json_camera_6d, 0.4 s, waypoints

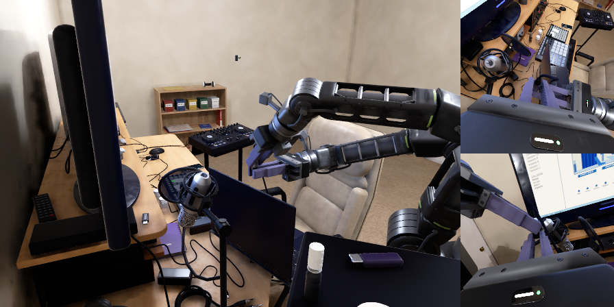R 67 52 884, -90 16 -41, -44 -26 86, 14. L 67 19 875, -36 51 78, 84 -18 51, 19. Camera 771, 0 -94 -34
{"right": {"position": [0.067, 0.052, 0.884], "rotation": [-0.030, -0.954, -0.298, -0.438, -0.255, 0.862], "gripper": 0.014}, "left": {"position": [0.067, 0.019, 0.875], "rotation": [-0.401, -0.841, 0.364, 0.843, -0.183, 0.505], "gripper": 0.019}}

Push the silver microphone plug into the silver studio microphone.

{"right": {"position": [0.066, 0.052, 0.884], "rotation": [-0.030, -0.955, -0.296, -0.439, -0.254, 0.862], "gripper": 0.032}, "left": {"position": [0.067, 0.019, 0.875], "rotation": [-0.400, -0.841, 0.364, 0.843, -0.182, 0.506], "gripper": 0.000}}
